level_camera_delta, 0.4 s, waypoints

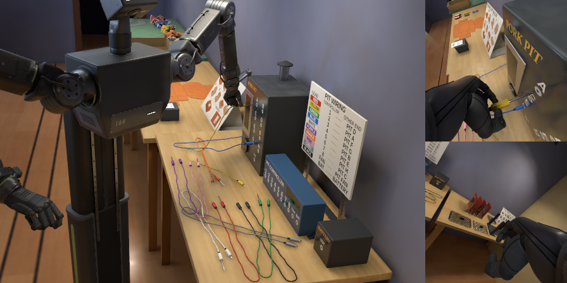R -339 648 873, 33 94 -11, 90 -34 -28, 13, tips 14 22 91, 14 58 91, 6 37 62, -9 34 56, -18 33 50. L 160 710 1904, 46 87 -19, 33 -36 -87, 3, tips 14 -27 90, 16 -47 91, 5 -38 52, -9 -36 47, -19 -35 43. Base. Camera 994, 2 42 91, 100 -5 0

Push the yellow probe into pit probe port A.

R500500500500500500501t500500500i500499500m500500500r500500500l500500499 L507501502500502501498t502492497i502507496m500500500r500500500l500500500 B500500500
